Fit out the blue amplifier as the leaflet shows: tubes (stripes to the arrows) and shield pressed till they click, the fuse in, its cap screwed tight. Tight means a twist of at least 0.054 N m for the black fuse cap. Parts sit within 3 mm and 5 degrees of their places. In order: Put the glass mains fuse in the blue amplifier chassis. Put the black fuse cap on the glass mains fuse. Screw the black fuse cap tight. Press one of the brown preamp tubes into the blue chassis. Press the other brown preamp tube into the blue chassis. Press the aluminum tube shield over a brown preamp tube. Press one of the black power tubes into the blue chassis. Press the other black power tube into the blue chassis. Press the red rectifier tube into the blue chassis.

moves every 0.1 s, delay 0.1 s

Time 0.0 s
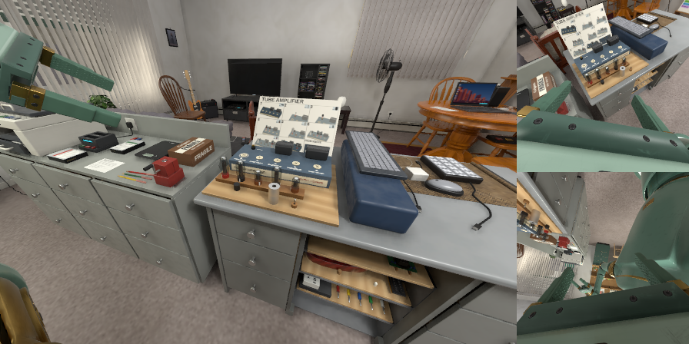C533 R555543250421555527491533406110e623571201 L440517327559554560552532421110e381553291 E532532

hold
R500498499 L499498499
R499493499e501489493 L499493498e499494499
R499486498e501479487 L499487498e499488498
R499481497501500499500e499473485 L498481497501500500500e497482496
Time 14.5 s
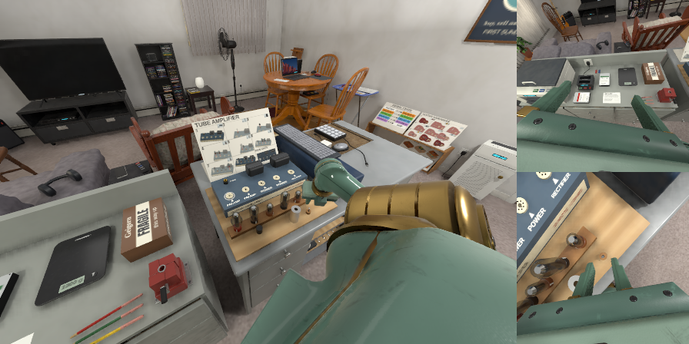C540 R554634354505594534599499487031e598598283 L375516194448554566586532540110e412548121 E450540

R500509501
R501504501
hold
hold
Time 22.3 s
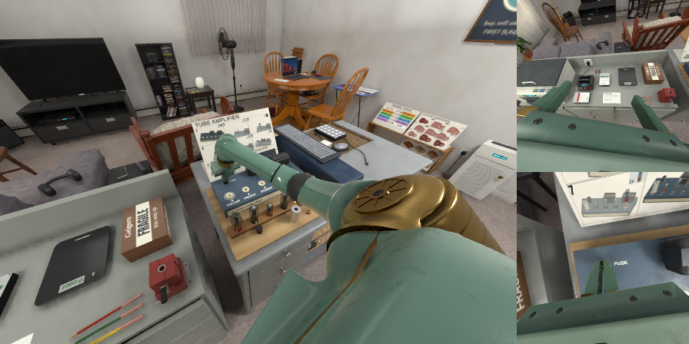C540 R465633389481594529583500556005e535591334 L375516194448554566586532540110e412548121 E450540

hold
hold
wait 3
R502497497
R505493493500500500503
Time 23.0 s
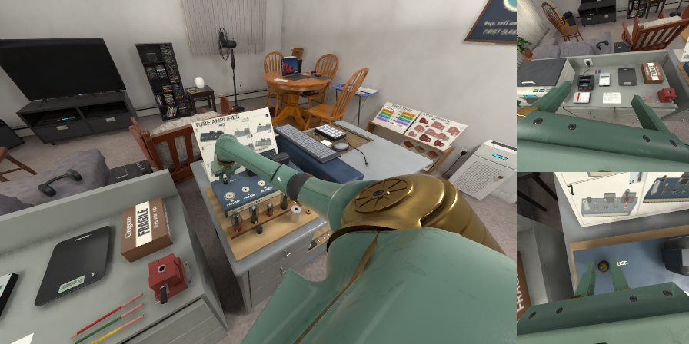C540 R465633389481594528583500555026e535591334 L375516194448554566586532540110e412548121 E450540

R511488485
R516485477500501500500
R522484470
R526484463500501499506
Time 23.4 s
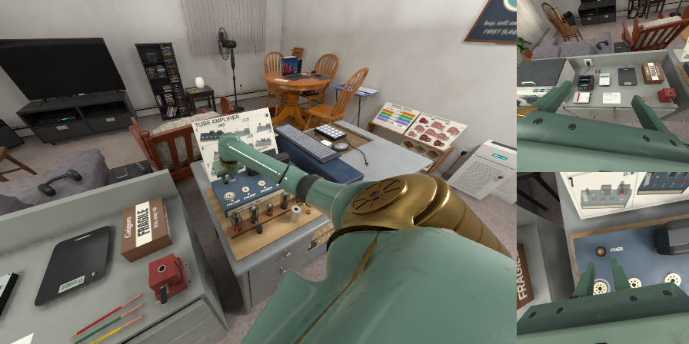C540 R471627380481594529584500555029e545593333 L375516194448554566586532540110e412548121 E450540

R529488459
R530492458499500500503
R530496458
R530498457499501499504e537494493
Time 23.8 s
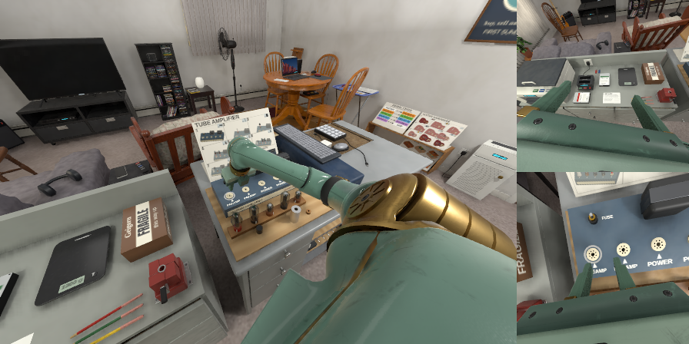C540 R483623362481593530584500554038e562591331 L375516194448554566586532540110e412548121 E450540

R530500457e535493492
R530502457499501499503e535490491
R529507459e533490489
R527513462e530494485
